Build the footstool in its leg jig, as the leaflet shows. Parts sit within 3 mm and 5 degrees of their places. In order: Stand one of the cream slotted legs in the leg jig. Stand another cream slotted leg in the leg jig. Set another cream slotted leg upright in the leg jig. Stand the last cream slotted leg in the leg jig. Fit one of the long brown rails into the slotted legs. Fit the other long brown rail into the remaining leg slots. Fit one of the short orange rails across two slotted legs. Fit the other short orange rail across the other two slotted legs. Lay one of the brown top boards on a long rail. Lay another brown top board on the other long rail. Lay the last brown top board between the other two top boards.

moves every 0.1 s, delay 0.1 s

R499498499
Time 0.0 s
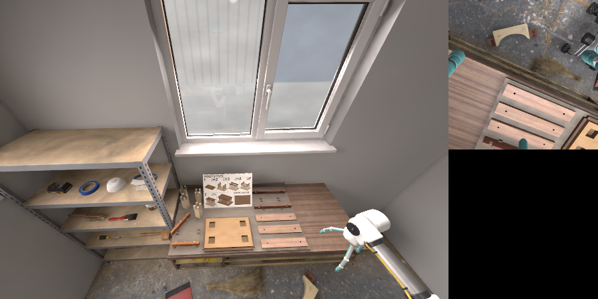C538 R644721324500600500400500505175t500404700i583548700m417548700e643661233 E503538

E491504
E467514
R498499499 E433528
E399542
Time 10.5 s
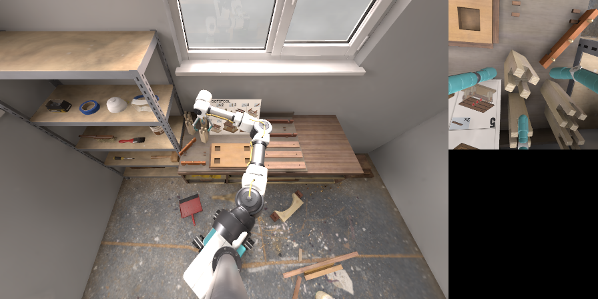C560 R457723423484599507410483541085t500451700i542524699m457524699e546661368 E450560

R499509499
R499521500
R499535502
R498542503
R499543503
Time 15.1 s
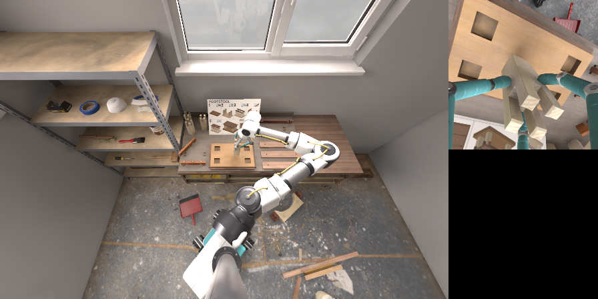C560 R524729385480598502402479507044t500474698i525515701m474515702e605644322 E450560

R548508470e518495452
R535511476
R523513484
R511510492
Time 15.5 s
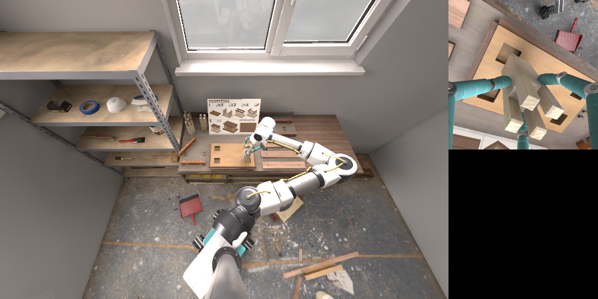C560 R540731376479598501402479500044t500474698i525515701m474515702e612641306 E450560

R504506496
hold
hold
hold
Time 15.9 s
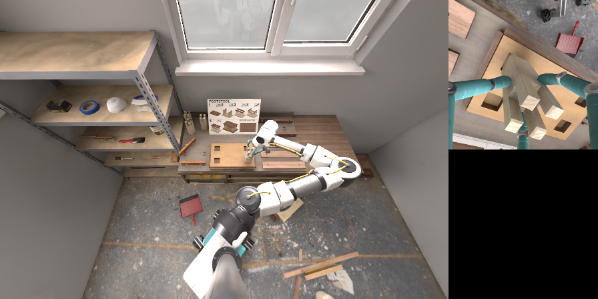C560 R543734374479598500402479500044t500474698i525515701m474515702e613641303 E450560

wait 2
R499499500
R498499500
hold
R498499500
hold
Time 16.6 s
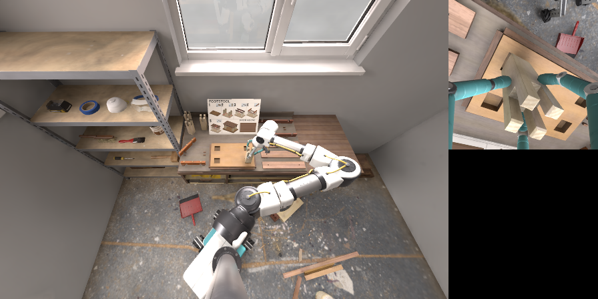C560 R543735374479598500402479500044t500474698i525515701m474515702e613641303 E450560

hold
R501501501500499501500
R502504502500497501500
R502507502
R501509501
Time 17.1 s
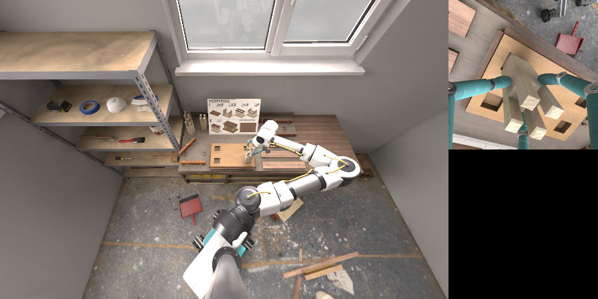C560 R543736375479598500402479498044t500474698i525515701m474515702e613641304 E450560

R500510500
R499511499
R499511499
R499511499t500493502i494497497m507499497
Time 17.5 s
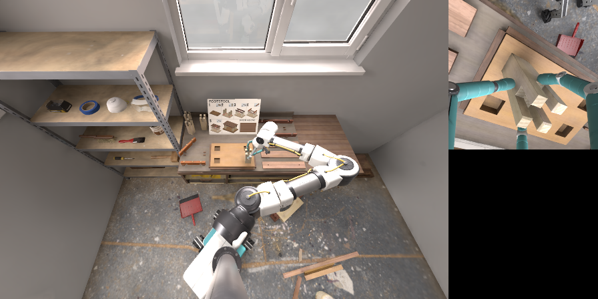C560 R543739375478598499402478497039t500481697i525515701m473513702e612641305 E450560

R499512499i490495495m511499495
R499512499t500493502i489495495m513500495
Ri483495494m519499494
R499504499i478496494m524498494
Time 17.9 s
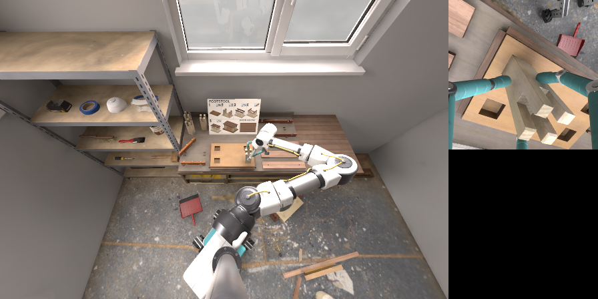C560 R543743375478598500402478497044t500474699i527511699m474513699e612641306 E450560

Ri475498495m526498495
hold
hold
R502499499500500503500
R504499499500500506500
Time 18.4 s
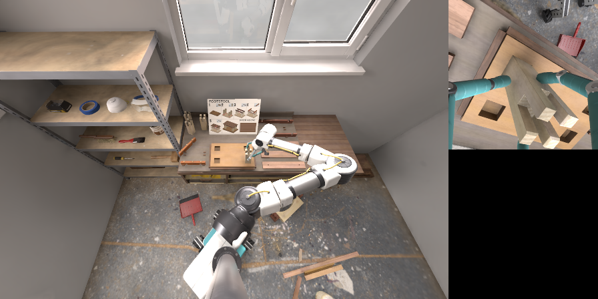C560 R543744375478598500402478497044t500473699i526513700m474514700e612641307 E450560

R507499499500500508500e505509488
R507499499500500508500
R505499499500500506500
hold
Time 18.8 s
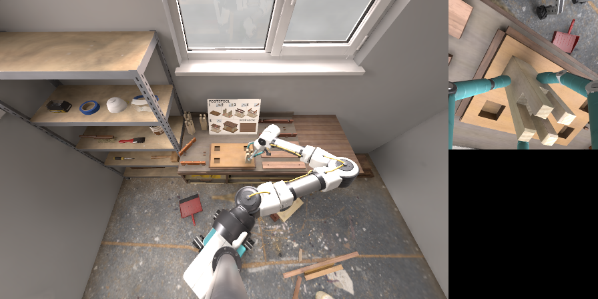C560 R545744375472596499404472497044t500473699i527513700m474515700e613643303 E450560

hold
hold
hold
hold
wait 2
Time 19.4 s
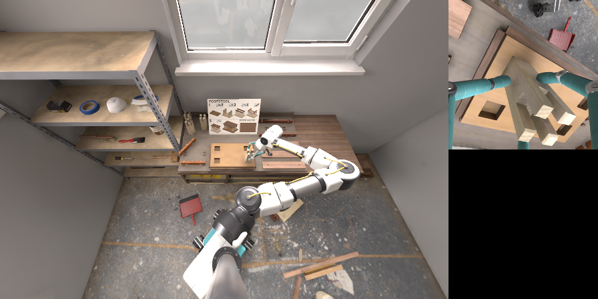C560 R545744375469595499405469497044t500473699i526513700m474515700e614644301 E450560

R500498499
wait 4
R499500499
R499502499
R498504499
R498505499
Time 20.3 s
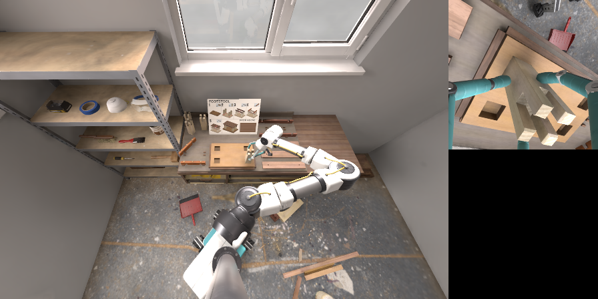C560 R545744375469595499405469497044t500473699i526513700m474515700e614644301 E450560

hold
hold
hold
Rt500484500i512507500m488507500
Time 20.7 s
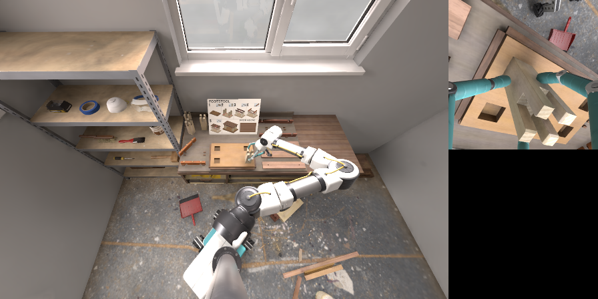C560 R545746375469595499405469497044t500473699i526513700m474515700e614644302 E450560

Ri518510500m481511500
Ri519511500m480511500
Rm485508499
Ri500501499m499500499
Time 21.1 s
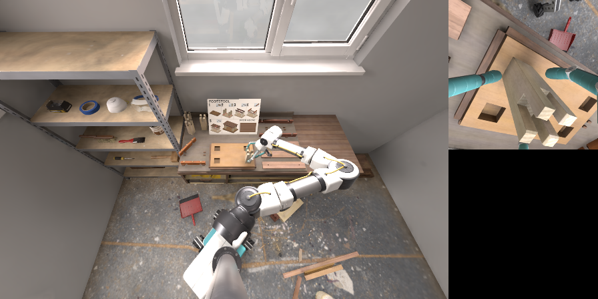C560 R545746375469595499405469497079t500458699i542522700m458525700e614644302 E450560

Ri495499500m504497500
Ri494498500m506497500
Ri496499500m503498500
hold
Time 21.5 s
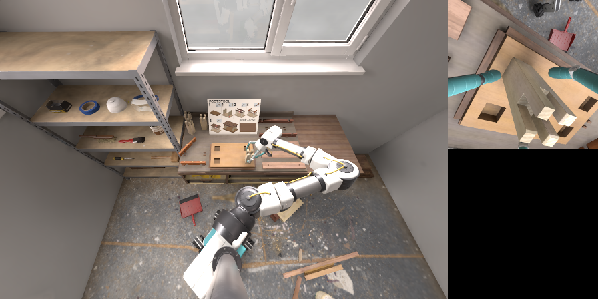C560 R545746375469595499405469497078t500458699i541523700m458524700e614644302 E450560

hold
R499490499
R499480499
R499465499
R499455499e502498491
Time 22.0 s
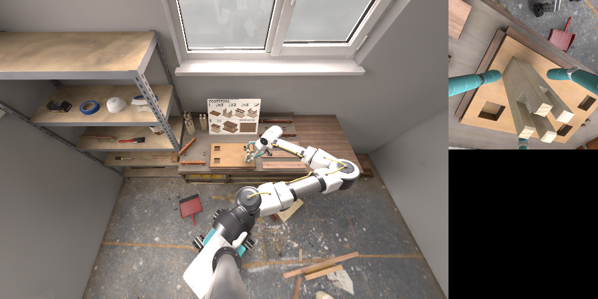C560 R545744375469595499405469497077t500458699i539522699m459524700e614643301 E450560

R500445499e502499491
R499441499
R499444499
R499452499
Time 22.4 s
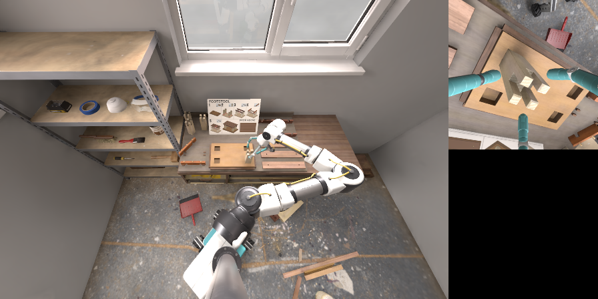C560 R545729375469595500405469497077t500458699i539522699m459524700e615642298 E450560

R498467499
hold
hold
hold
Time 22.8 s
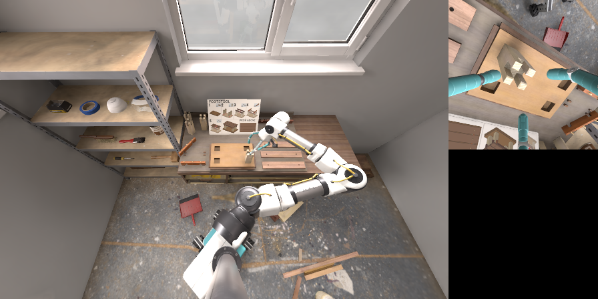C560 R545717375469595500405469497077t500458699i539522699m459524700e615641296 E450560

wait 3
R499499500
hold
hold
B501500505
B503502518
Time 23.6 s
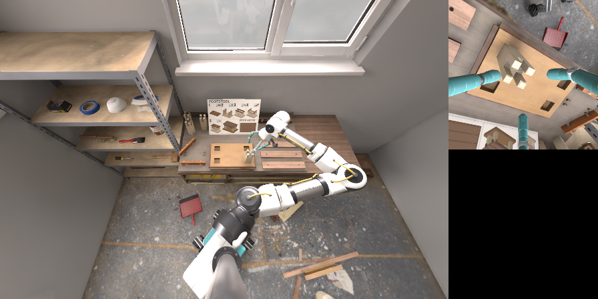C560 R545716376469595499405469497077t500458699i539522699m459524700e615641296 E450560

B505504536
B507505552
B508506561
B509506563
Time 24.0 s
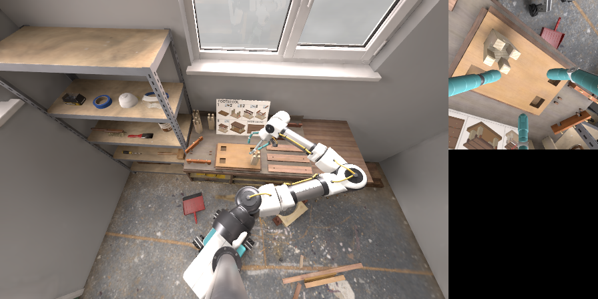C560 R545716375469595499405469497077t500458699i539522699m459524700e614641296 E450560

B508506556
R499499499 B506504543
B503502524
hold
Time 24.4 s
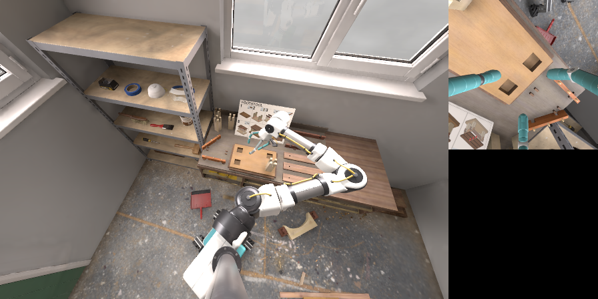C560 R545716375469595499405469497077t500458699i539522699m459524700e615641296 E450560

hold
hold
hold
hold
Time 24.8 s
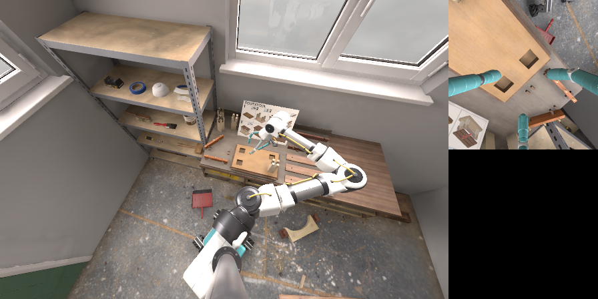C560 R545717376469595499405469497077t500458699i539522699m459524700e615641297 E450560

hold
hold
hold
R499498499e499506502
Re499509501
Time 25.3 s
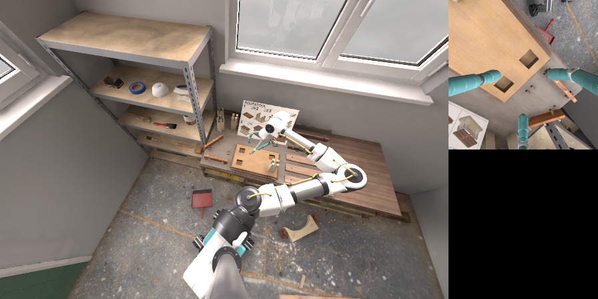C560 R545716376469595499405469497077t500458699i539522699m459524700e615641297 E450560

Re498513501
Re498515501
Re498518501
R499498499e497520501
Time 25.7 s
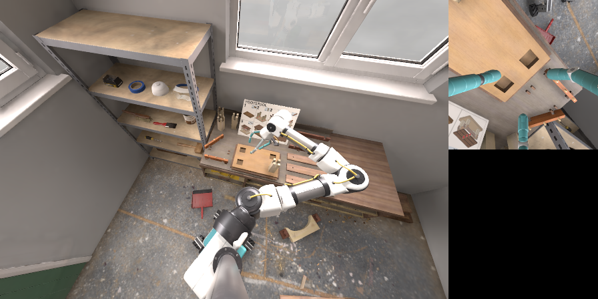C560 R546713375469595499405469497077t500458699i539522699m459524700e615640295 E450560

Re497521501
Re496522501
Re496523502
Re495522502
